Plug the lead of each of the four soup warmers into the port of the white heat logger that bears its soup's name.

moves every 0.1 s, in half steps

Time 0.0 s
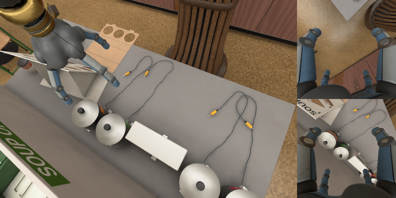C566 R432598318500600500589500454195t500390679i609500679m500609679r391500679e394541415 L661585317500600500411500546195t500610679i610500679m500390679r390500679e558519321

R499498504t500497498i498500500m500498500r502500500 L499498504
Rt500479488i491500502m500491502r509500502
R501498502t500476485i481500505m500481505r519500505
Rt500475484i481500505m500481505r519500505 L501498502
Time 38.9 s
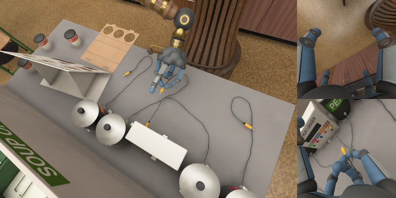C566 R489666335465569437533572561095t500359658i509500675m500474613r490500675e436570431 L715585363500600500406500534195t500610679i610500679m500390679r390500679e612519354

R557492417500502498500
R557492417500502500500
R555496418500502500500
R551498416e577506441
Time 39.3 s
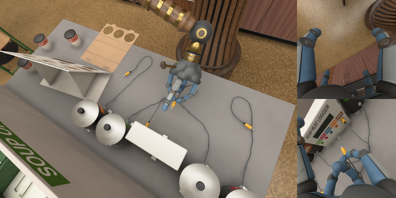C566 R503665313464570439535571561095t500359658i509500675m500474613r490500675e451572417 L715585363500600500406500534195t500610679i610500679m500390679r390500679e612519354

R547498415500500498500
R544498411
R536504410
R526506410498502500500
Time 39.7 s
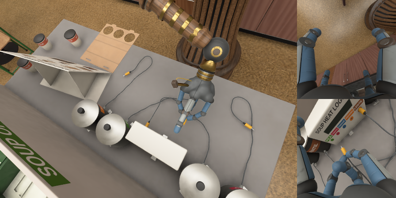C566 R512666293464571440536570561095t500359658i509500675m500474613r490500675e469573406 L715585363500600500406500534195t500610679i610500679m500390679r390500679e612519354

R511512420
R497516436
R488516455
R484516472
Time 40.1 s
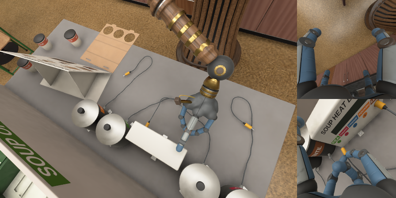C566 R512670281463571440537570561095t500359658i509500675m500474613r490500675e482577401 L715585363500600500406500534195t500610679i610500679m500390679r390500679e612519354

R486514484
R489508491
R494504497
hold
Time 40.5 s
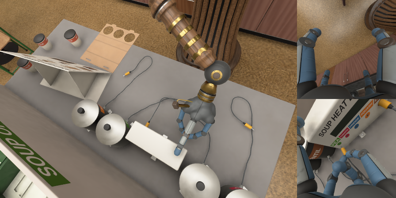C566 R510672277463571440536571561095t500359658i509500675m500474613r490500675e485579401 L715585363500600500406500534195t500610679i610500679m500390679r390500679e612519354

R498500502
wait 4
R498496502
hold
R497496505
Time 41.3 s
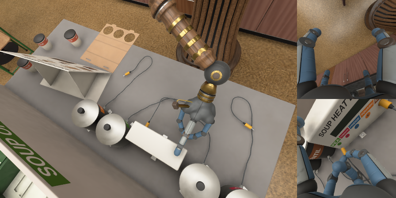C566 R510672277463571439536571561095t500359658i509500675m500474613r490501675e485579401 L715585363500600500406500534195t500610679i610500679m500390679r390500679e612519354

hold
hold
hold
R495498497498498500500
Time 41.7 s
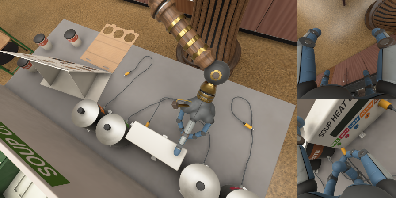C566 R510672278463571439536571561095t500359658i509500675m500474613r490501675e484579401 L715585363500600500406500534195t500610679i610500679m500390679r390500679e612519354

R492498489
R490498489498498500500e517500494
R493498493
R493496493
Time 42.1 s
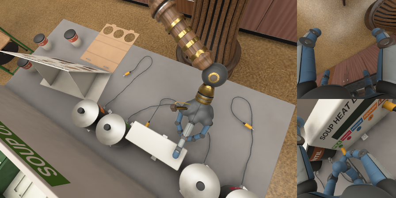C566 R508672275464570438535572560095t500359658i509500675m500474613r490501675e485579401 L715585363500600500406500534195t500610679i610500679m500390679r390500679e612519354

R493498495
R493496493
R491496491
R490496489
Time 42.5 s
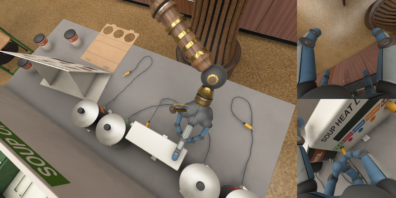C566 R508672273464570438535571560095t500359658i509502675m500474613r490502675e487579400 L715585363500600500406500534195t500610679i610500679m500390679r390500679e612519354

R490496489
R488494490
R486494488
R484494486
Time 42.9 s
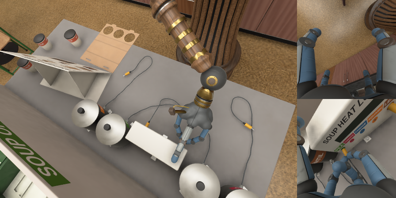C566 R507672271465570438535571561095t500359658i509505675m500474613r490505675e488579400 L715585363500600500406500534195t500610679i610500679m500390679r390500679e612519354

R484496486
R486496490
hold
R489498491
hold
R489498493
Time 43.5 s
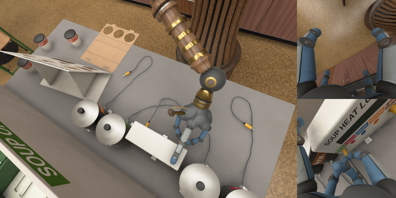C566 R506671271465570439535571561095t500359658i510507675m500474613r490507675e489579400 L715585363500600500406500534195t500610679i610500679m500390679r390500679e612519354

R494502501
R499504510
R500502512
R499500510
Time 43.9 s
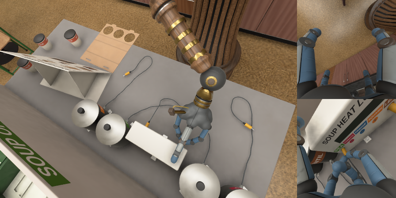C566 R507672272464570438535571561095t500359658i509502675m500474613r490502675e487579400 L715585363500600500406500534195t500610679i610500679m500390679r390500679e612519354

Rr515499490
hold
Ri485500490
hold
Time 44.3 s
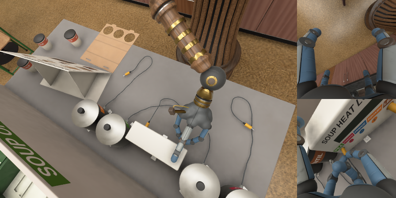C566 R507672272464570438535572560095t500359658i509501675m500474613r489501675e487579400 L715585363500600500406500534195t500610679i610500679m500390679r390500679e612519354

hold
Ri508500501r492500501
hold
Ri508500501r492500501
Ri509500502r493500500
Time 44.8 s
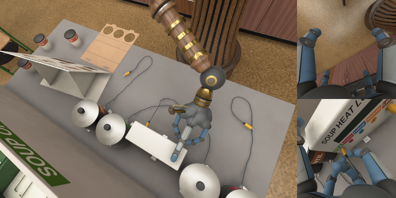C566 R507672272464570438535572560095t500359658i515501675m500474613r483501676e487579400 L715585363500600500406500534195t500610679i610500679m500390679r390500679e612519354

Ri503500503r498500502
Ri500499503r501499502
Rr504499501
Rr503499501
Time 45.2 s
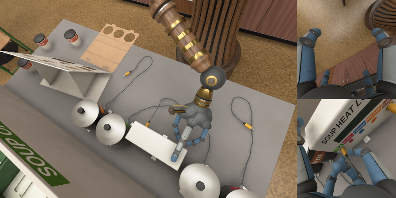C566 R507672272464570438535572560095t500359658i518500678m500474613r482500678e487579400 L715585363500600500406500534195t500610679i610500679m500390679r390500679e612519354

Rr501500501
hold
hold
R506486511
R511474523
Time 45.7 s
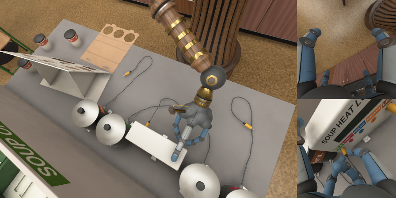C566 R507672273464570438535572560095t500359658i517500678m500474613r482500679e486579401 L715585363500600500406500534195t500610679i610500679m500390679r390500679e612519354

R523468537500496500500
R537472549500490500500e466478505
R550482556500480500500
R558492552500470500500
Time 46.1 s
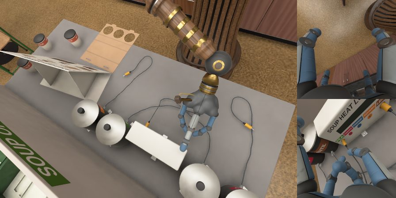C566 R515666282469569435530572562095t500359658i517500678m500474613r482500679e477574402 L715585363500600500406500534195t500610679i610500679m500390679r390500679e612519354

R561502546500464500500
R562506536500464500500
R558508528500464500500
R556508523500462498500
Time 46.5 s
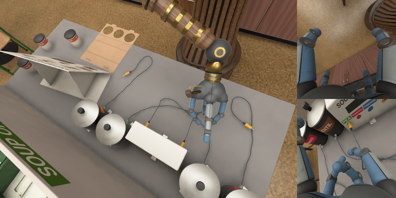C566 R530667290487569429512572568095t500359658i517500678m500474613r482500679e470573405 L715585363500600500406500534195t500610679i610500679m500390679r390500679e612519354

R553508519500462498500
R553508517500464498500
R553508515500464498500
R555510515500462498500e507488493
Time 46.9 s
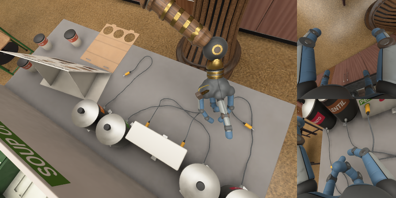C566 R542669293507569428493573569095t500359658i517500678m500474613r482500679e468572406 L715585363500600500406500534195t500610679i610500679m500390679r390500679e612519354

R555512515500462498500
R557514514500464500500
R559516516500464500500
R559518516500464498500
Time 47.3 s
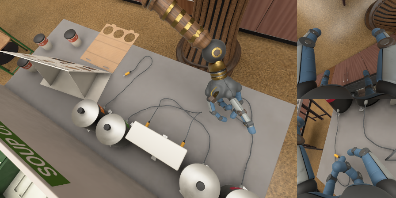C566 R556673296526569432474573564095t500359658i517500678m500474613r482500679e471569404 L715585363500600500406500534195t500610679i610500679m500390679r390500679e612519354

R557520514500468498500
R549520515500474498500
R540518515500480498500
R530516514500486500500
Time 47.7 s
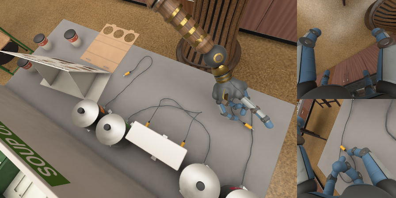C566 R567678298540568439463573557095t500359658i517500678m500474613r482500679e477569401 L715585363500600500406500534195t500610679i610500679m500390679r390500679e612519354

R522512511
R513508508
hold
R501500504
